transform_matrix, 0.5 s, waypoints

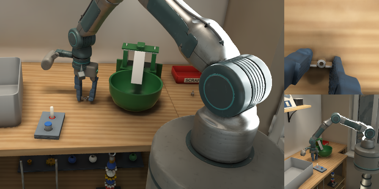R 451 487 20, 0 0 -100, 1 100 0, 32. Base. Camera -701 149 741, 86 8 -50, 14 -99 9
matrix: -1.000 0.007 0.001 0.451 0.007 1.000 0.004 0.487 -0.001 0.004 -1.000 0.020; gripper: 0.032
base: 0.000 0.000 0.000

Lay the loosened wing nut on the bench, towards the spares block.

matrix: -1.000 0.006 0.000 0.451 0.006 1.000 0.004 0.487 0.000 0.004 -1.000 0.015; gripper: 0.043
